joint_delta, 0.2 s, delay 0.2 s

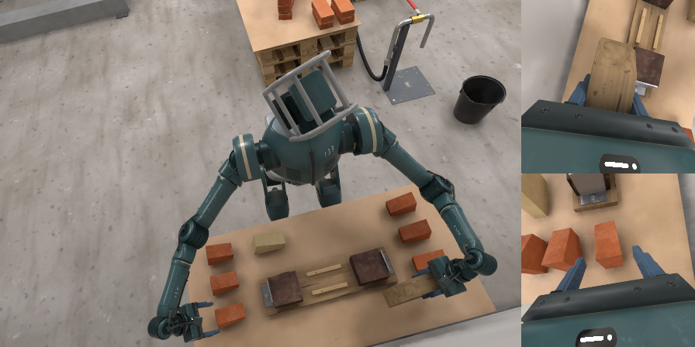R joints 64 48 -40 34 -91 109 -113, 506 -456 122, -9 59 -80, 99 14 -1, 83. L joints 59 38 -32 70 -95 101 -63, 562 251 192, 4 -56 -83, -100 -9 1, 54. Torso joints 377. Base. Camera 679 -173 1338, -50 0 -86, 19 97 -12

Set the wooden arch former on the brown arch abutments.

R498501501502501500500500 L491467484658509490666490 B500500500
